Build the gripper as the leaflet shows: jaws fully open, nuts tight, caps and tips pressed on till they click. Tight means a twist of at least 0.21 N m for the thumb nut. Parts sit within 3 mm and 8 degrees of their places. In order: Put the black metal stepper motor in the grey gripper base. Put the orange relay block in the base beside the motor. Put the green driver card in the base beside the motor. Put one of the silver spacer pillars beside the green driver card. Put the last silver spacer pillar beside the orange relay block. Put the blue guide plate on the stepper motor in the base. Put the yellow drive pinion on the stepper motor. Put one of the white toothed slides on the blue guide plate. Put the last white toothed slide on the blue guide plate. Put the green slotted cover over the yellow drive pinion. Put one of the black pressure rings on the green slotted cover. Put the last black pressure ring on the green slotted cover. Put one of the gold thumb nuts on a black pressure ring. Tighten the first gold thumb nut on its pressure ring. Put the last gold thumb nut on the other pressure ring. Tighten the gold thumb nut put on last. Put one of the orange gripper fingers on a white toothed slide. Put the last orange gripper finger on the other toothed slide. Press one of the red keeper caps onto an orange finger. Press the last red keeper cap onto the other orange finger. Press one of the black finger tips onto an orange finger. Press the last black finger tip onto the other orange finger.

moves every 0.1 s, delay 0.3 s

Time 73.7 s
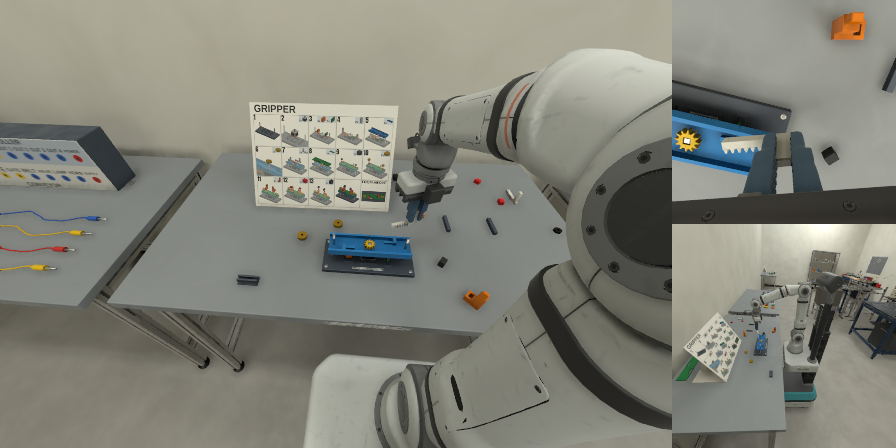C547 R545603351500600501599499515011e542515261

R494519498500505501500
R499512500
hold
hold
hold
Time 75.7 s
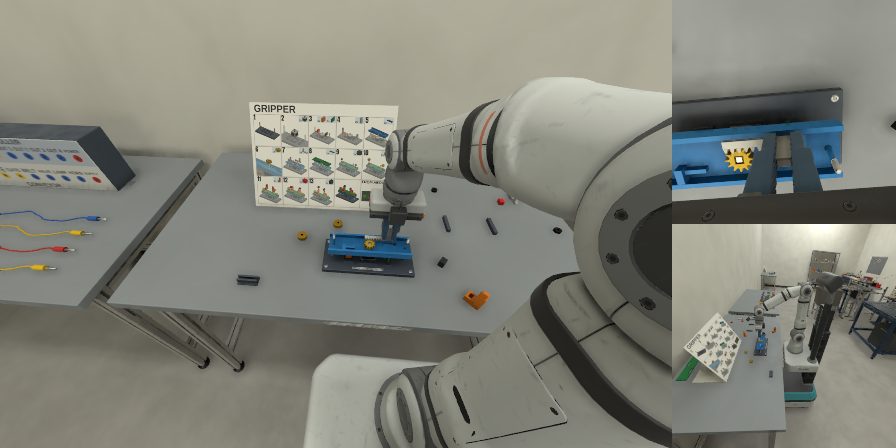C547 R535615347499600500600501491011e542515264

R500500500
R500500500500500500510
R500500500500500500509
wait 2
R500498500
R500487500
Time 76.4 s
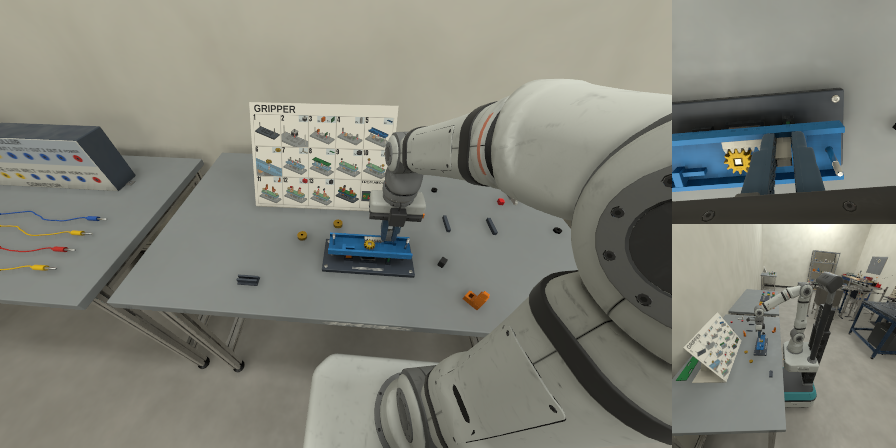C547 R535615347499600500600501491020e542515264

R502474500500500500514
R508463503500497500500
R517461508500494500500
R532473515500489500500
R544489520500485499500
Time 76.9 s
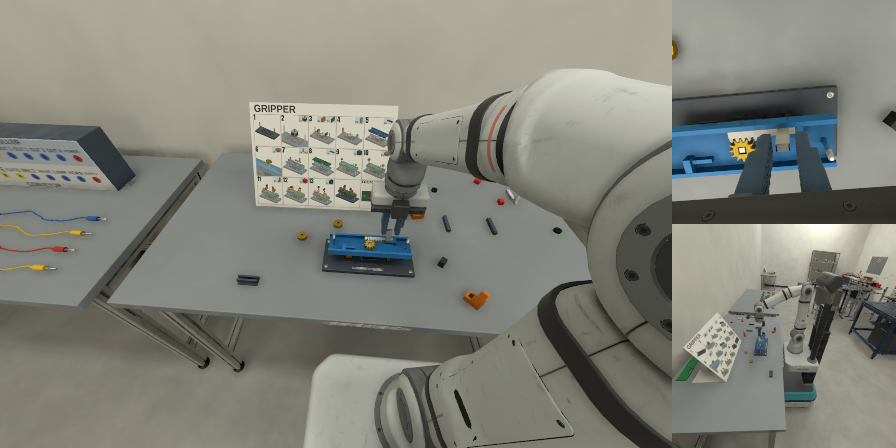C547 R537605348499600500600501493029e543515260

R550502523500482499500
R550508524500481499500
R551511524500480499500
R551511524500479499500
R551511523500478500500
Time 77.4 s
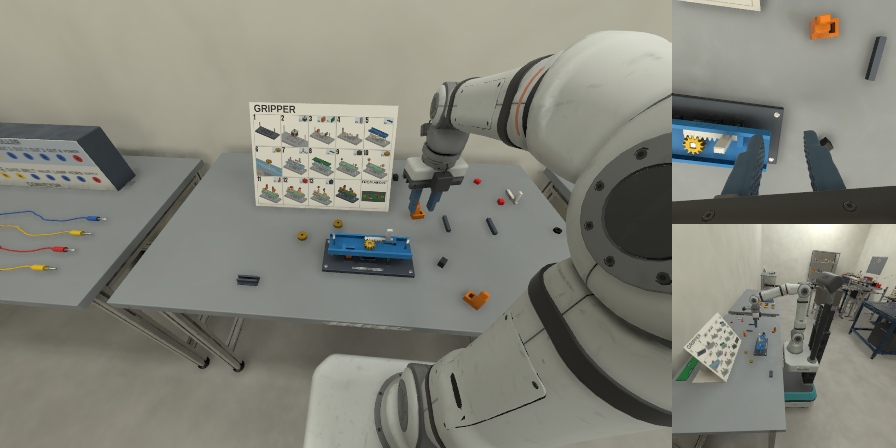C547 R561600359499600501597501524034e543515269

R550511523500478499500
R551512524500478499500
R551511524500478499500
R551511524500477499500
R550511524501477499500
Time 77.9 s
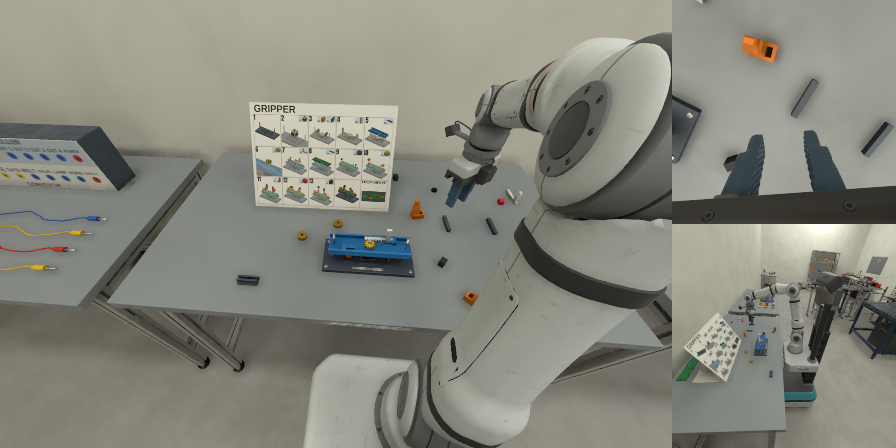C547 R585605370499600500582500557034e552518288

R550512524501478500500
R551512524500478500500
R551511524500479499500
R550511524501480499500
R549511523501481500500
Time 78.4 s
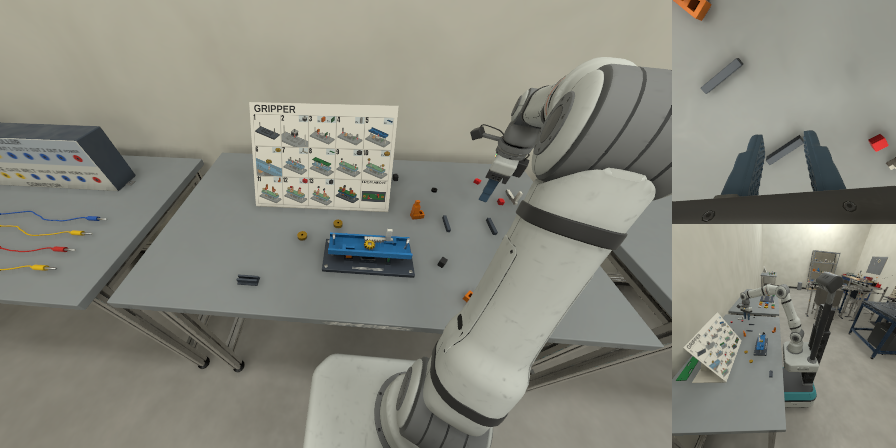C547 R612610382499600500553500585034e567527305

R547511522500482500500
R542510520500484499500
R536508517501487499500
R529506514501491500500
R522504510500494500500
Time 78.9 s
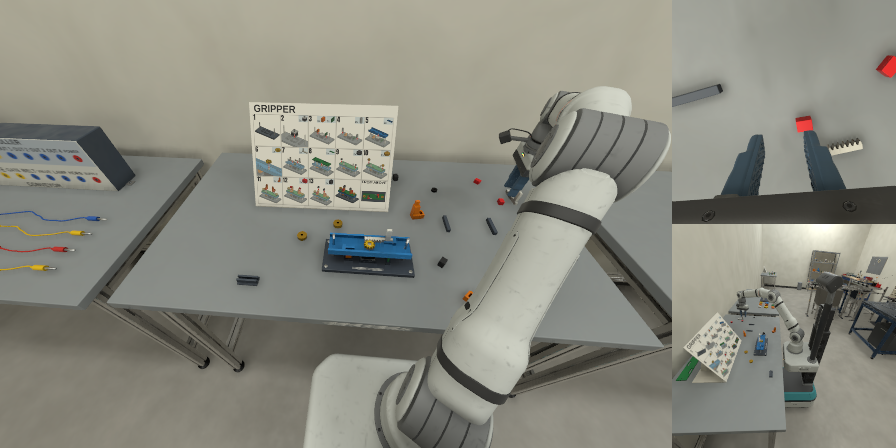C547 R638616393499600500521500598034e583543320

R512502506500496499500
hold
hold
hold
R502505498501501501500
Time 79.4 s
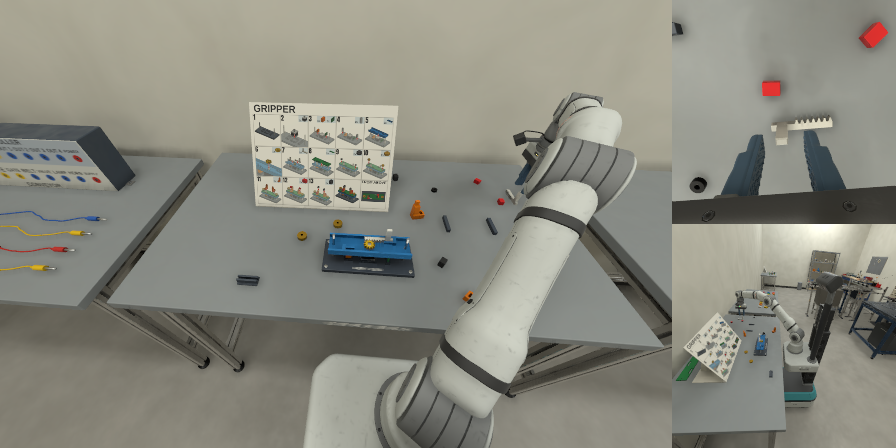C547 R648618398499600501510499599034e590553325

R504509497501502501500
R503513497
R501516499
R500517500
R501516500
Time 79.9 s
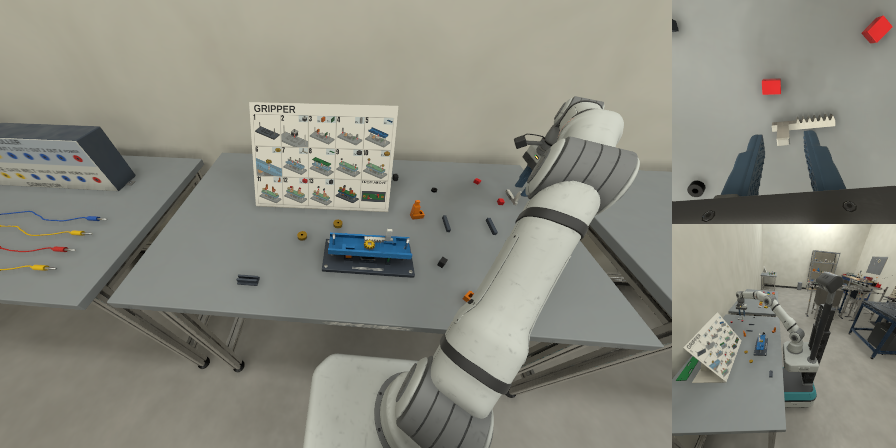C547 R648621397498600502512498599034e591553325

R500512500
R500507499
R500503499
hold
R500499500500500500466
